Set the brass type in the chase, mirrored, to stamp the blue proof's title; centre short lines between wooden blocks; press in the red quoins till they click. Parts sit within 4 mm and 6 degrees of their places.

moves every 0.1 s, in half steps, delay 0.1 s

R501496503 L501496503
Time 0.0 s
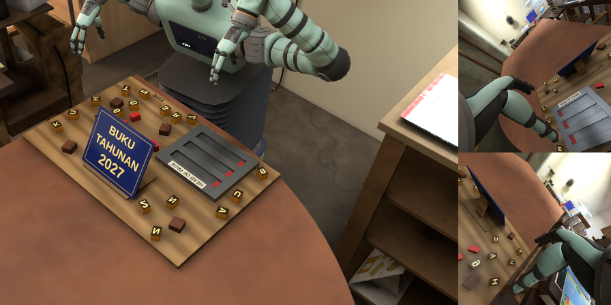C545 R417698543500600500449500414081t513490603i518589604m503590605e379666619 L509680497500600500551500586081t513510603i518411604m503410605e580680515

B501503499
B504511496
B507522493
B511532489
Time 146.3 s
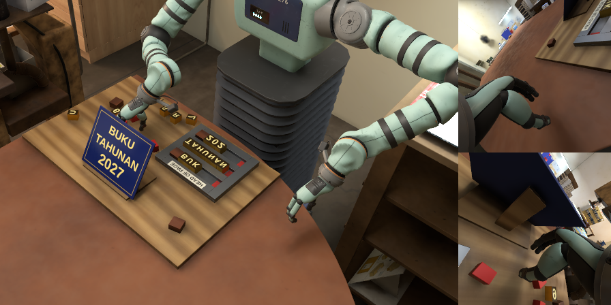C545 R442744510496599509407500463043t512512605i518567606m504567605e455715588 L561738435500600500583500557043t513488605i518433606m503433606e638650463

R393498558492526498500e465480551
R395498558492526498500e466476550
R394496560494528499500e469474544
R395496558493526501500e474474538
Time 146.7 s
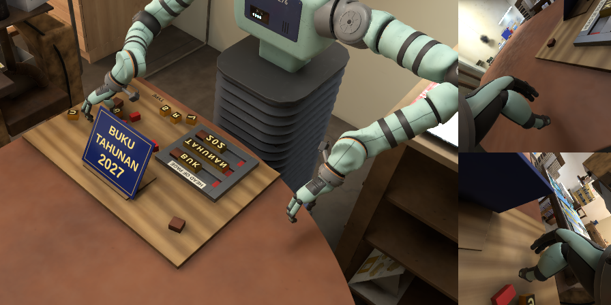C545 R418744522500600504401500483043t512512605i518567606m504567605e448710599 L561738436500600500583500557043t513488605i518433606m503433606e638650463

R409500550493522501500e479478530
R427506542496520500500e485482519
R450518529497514501500
R469524519497508501500
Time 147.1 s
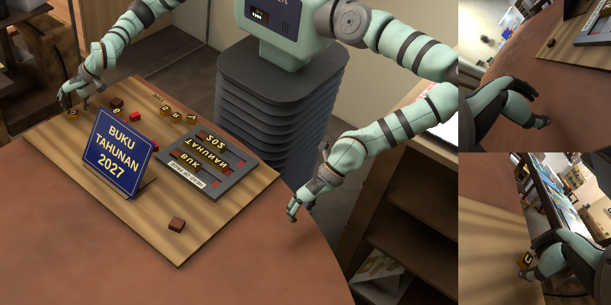C545 R401746531501600501400501498043t512512605i518567606m504567605e444706604 L561737436500600500583500557043t513488605i518433606m503433606e638650463

R487516511
hold
hold
hold
hold
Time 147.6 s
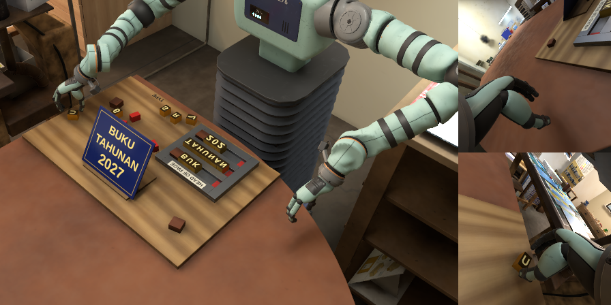C545 R399749532500600500400500499043t512512605i518567606m504567605e445706605 L561737436500600500583500557043t513488605i518433606m503433606e638650463

hold
R501498498
hold
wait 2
R501512503t500505500i500495500m500495500
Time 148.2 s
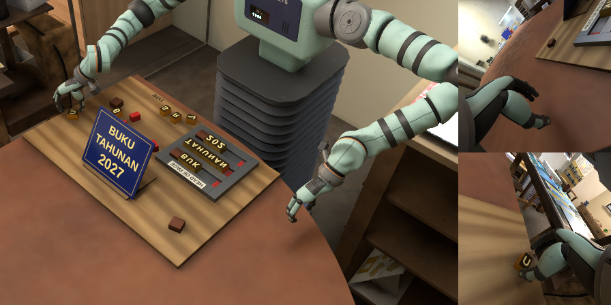C545 R399749532500600500400500499043t512512605i518567606m504567605e445706604 L561738436500600500583500557043t513488605i518433606m503433606e638650463

R504524502499502502500
R504516502t500505500i500495500m500495500
R501504503500500500500t500505500i500494500m500495500
Rt500505500i500494500m500495500
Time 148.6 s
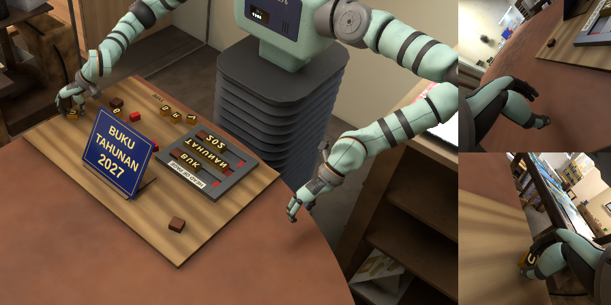C545 R399752532500600500400500500033t512516605i518562606m504562605e446707604 L561738436500600500583500557043t513488605i518433606m503433606e638650463

Rt500505500i500494500m500495500
Rt500501500i500498500m500495500
Rt500504499i500497499m500499500
Rt501509498i500494498m500499499
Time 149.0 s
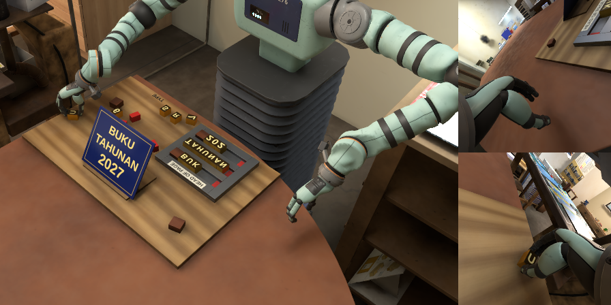C545 R399753532500600500400500500028t512518605i518558606m504558606e445707604 L561737436500600500583500557043t513488605i518433606m503433606e638650463

R502492501t501515496i500491497m500498498
R502470501t501516496i499490497m500496498
R502450501
R515444497500496500500
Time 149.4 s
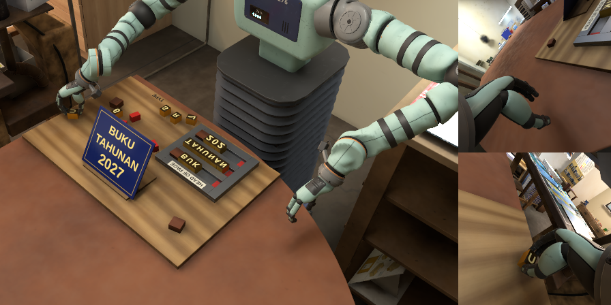C545 R399749532500600500400500500025t512520604i518557605m504558605e445707604 L561737436500600500583500557043t513488605i518433606m503433606e638650463

R533452491500492500500e496496498
R555472482501488498500e505506496
R577488476499484497500e514516492
R593496471500478496500
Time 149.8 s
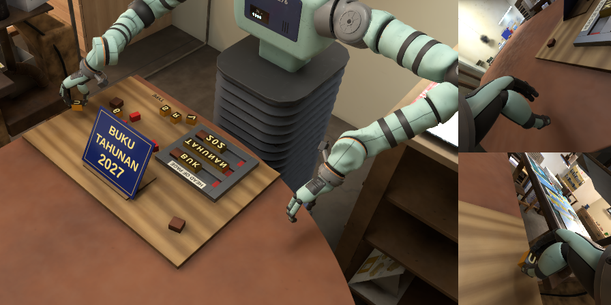C545 R409741528501600500400500493025t512520604i517557605m504558605e446708604 L561738436500600500582500557043t513488605i518433606m503433606e638650463

R605498467502476496500
R609496464502476496500
R607498463500476496500e527524472
R606498460500474496500e526522466
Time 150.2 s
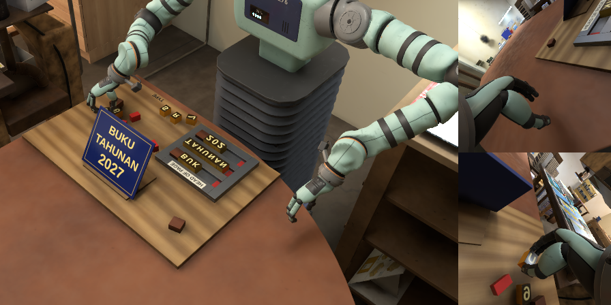C545 R432741521503600501403503475025t512520604i517557605m504558605e453714599 L561737436500600500582500557043t513488605i518433606m503433606e638650463

R606496458500474496500e530522457
R605496455502476496500e534520450
R602498451502476496500e534514446
R599498445500476496500e533510440
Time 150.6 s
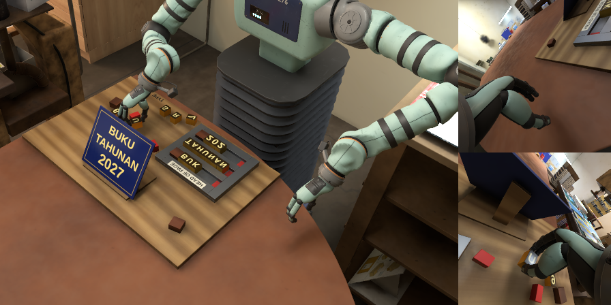C545 R455741511504600503410505457025t512520604i517557605m504558605e460719588 L561737435500600500583500557043t513488605i518433606m503433606e638650463

R596496441500476496500e531504435
R592496437502474496500e530496430
R589496433501474498500e529488427
R589496430499476497500e529482427
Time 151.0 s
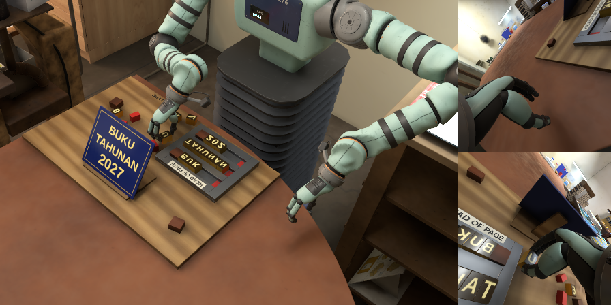C545 R477741497506600505420508440025t512520604i517557605m504558605e468718573 L561738435500600500582500557043t513488605i518433606m503433606e638650463

R584496430500476496500e529476427
R573496438500480496500e525474434
R559498450499484497500e520474447
R542504466499488497500
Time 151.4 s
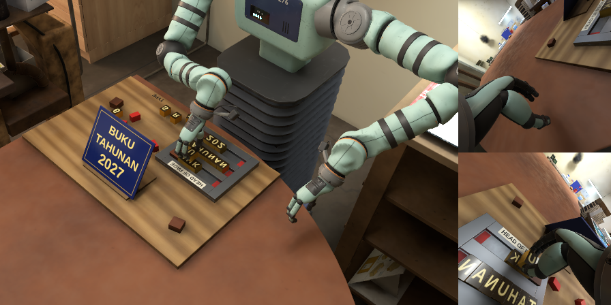C545 R495741482506600508431510428025t512520604i517557605m504558605e474713559 L561738435500600500582500557043t513488605i518433606m503433606e638650463

R525510480499492497500
R509520491
R502524501
R498516504
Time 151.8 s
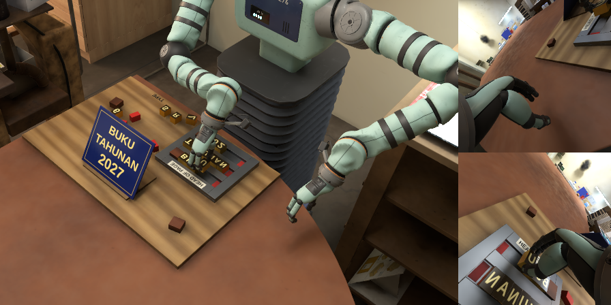C545 R500745478507599508435510425025t512520604i517557605m504558605e475712556 L561738435500600500582500557043t513488605i518433606m503433606e638650463

hold
hold
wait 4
R498496504
hold
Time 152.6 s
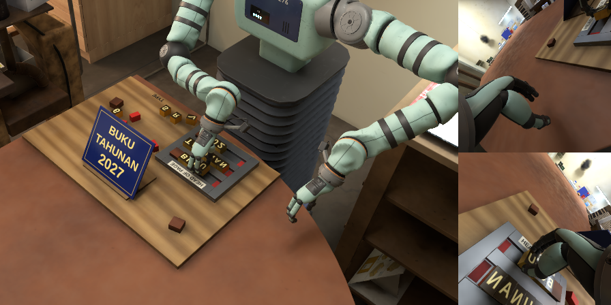C545 R500747478507599508435510425025t512520604i517557605m504558605e475712557 L561738435500600500582500557043t513488605i518433606m503433606e638650463

hold
R501496503
hold
R500500504
R497504505498502499500
R496502503
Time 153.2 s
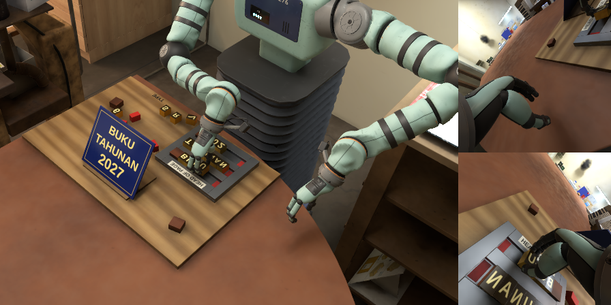C545 R499747478507599508435510425025t512520604i517557605m504558605e475713557 L561738435500600500583500557043t513488605i518433606m503433606e638650463

R497500501
R498502504495500504500
R501504507491500509500
R502504508491500509500
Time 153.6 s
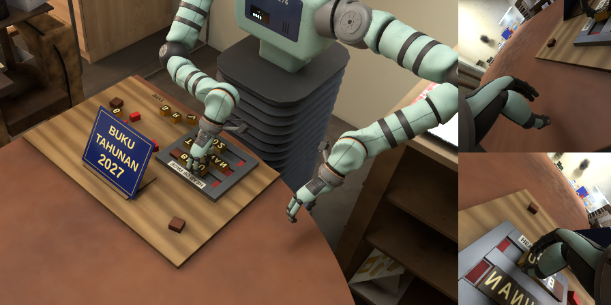C545 R499749478505600505434507425025t512520604i517557605m504558605e474713559 L561738435500600500583500557043t513488605i518433606m503433606e638650463

R501504510492500507500
R501502507
R500500504497500501500
hold
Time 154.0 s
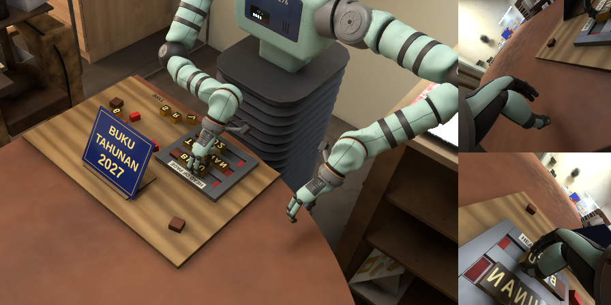C545 R499750479501600500434501425025t512520604i517558605m504559605e474714560 L561738435500600500583500557043t513488605i518433606m503433606e638650463

hold
Rt502512497i500491498
R501498503t501506499i500496499m500498499
Rt500499500i500501500m500501500
hold
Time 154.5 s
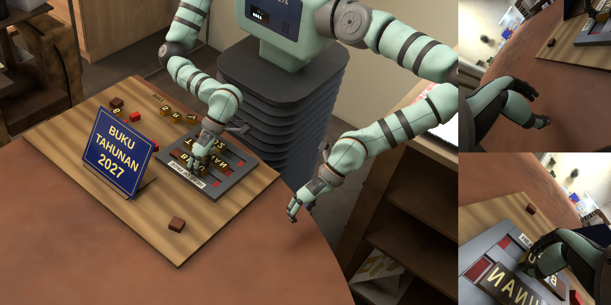C545 R499750479501600499434500425026t512520604i517558605m504559605e474714560 L561738435500600500582500557043t513488605i518433606m503433606e638650463

Rt500498500i500501500m500502500
R501492503t500498500i500502500m500502500
R501488503t500496500i500504500m500504500
R499484502t500493500i500507500m500506500
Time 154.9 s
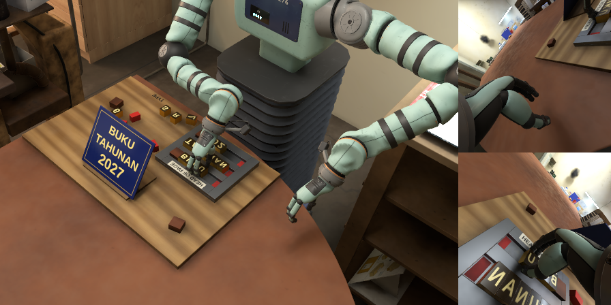C545 R499749479501600499434500425031t512518604i517561605m504561605e474714560 L561738435500600500583500557043t513488605i518433606m503433606e638650463

R499476502
R497470505e494494494
R490476515500492500500i500501500
R477484526500482500500
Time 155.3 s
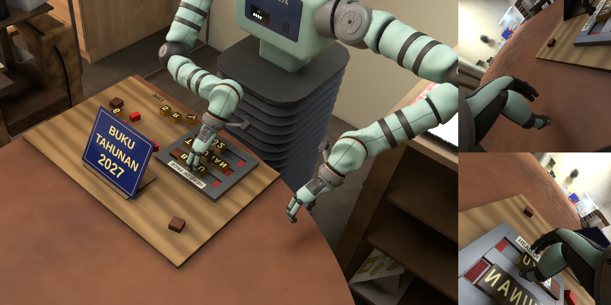C545 R498745479501600499435500424042t512512604i517567605m504567605e471713561 L561738435500600500583500557043t513488605i518433606m503433606e638651463

R461492542500472500500
R443496558500462500500
R431498572500452500500e395462586
R424498579500446500500e392444600
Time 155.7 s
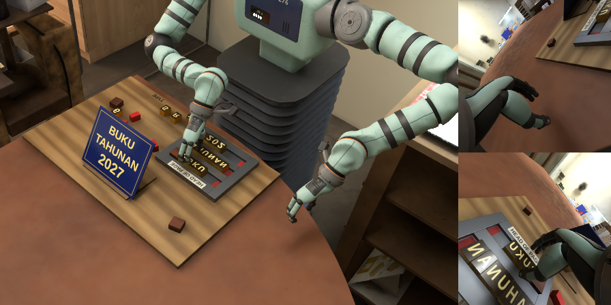C545 R488744489501600499455500411043t512511604i517567605m504567605e453709575 L561738435500600500583500556043t513488605i518433606m503433606e638650463

R422498583500444500500
R422498583500442500500
R422498583502442501500
R421496582503442499500
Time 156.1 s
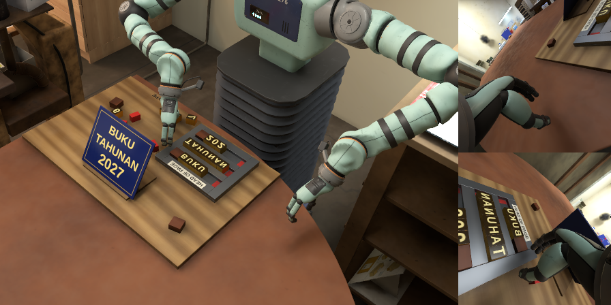C545 R471744507500600500497500400043t512511604i517567605m504567605e435693599 L561738436500600500583500556043t513488605i518433606m503433606e638650463

R421496582501442498500
R421496582500444500500
R419498581500446500500
R417498580500446500500
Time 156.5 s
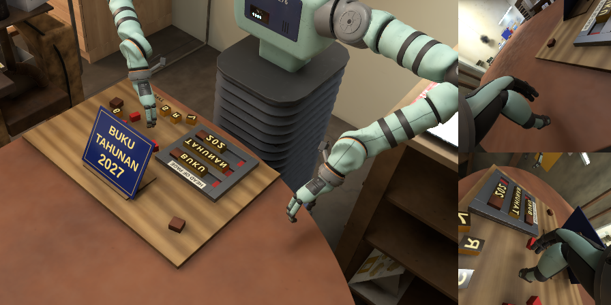C545 R454744525500600501540501408043t512511604i517567605m504567605e429673614 L561737436500600500583500557043t513488605i518433606m503433606e638650463

R417496580500444500500
R423496578501444498500
R433500568499450497500
R446506557500460500500
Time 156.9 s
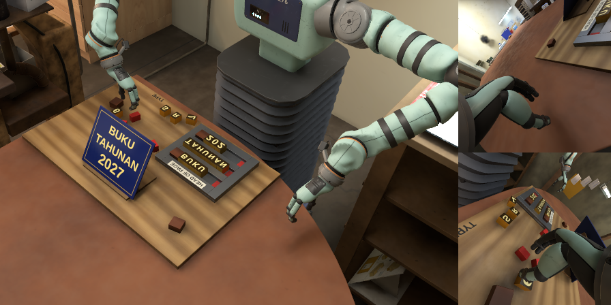C545 R437744542500600500574500432043t512511604i517567605m504567605e430670621 L561737436500600500583500557043t513488605i518433606m503433606e638650463

R461518542502472501500
R476526528500482500500
R489516512500490500500
R498504504
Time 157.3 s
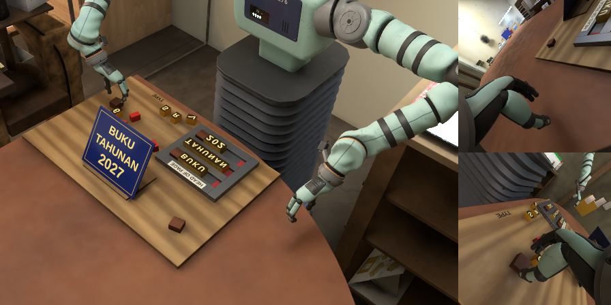C545 R429748550500600499585499448043t512511604i517567605m504567605e430673621 L561737436500600500583500557043t513488605i518433606m503433606e638650463

hold
hold
hold
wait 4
R504514497500502500500t500506500i500495500m500495500
